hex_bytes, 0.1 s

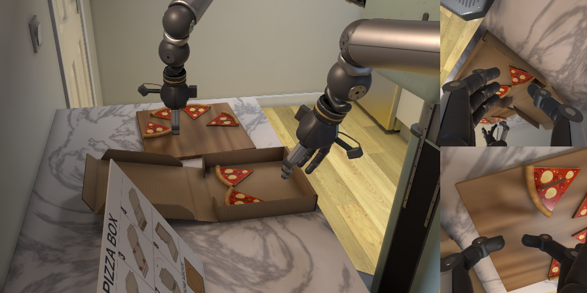R -116 597 1103, -3 99 14, -8 -14 99, 22, tips 0 -21 129, 23 102 129, 0 18 131, -23 97 134. L 166 523 797, -29 93 21, -65 -3 -76, 40, tips 0 30 145, 23 -28 147, 0 -28 146, -23 -28 147. Base. Camera 667, 1 51 86, 100 -1 0

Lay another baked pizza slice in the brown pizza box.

8628CE82B7D6822698D40800800800800800800800800800800800800800800800800800800AE7800800800800800800800800800800800800800800800
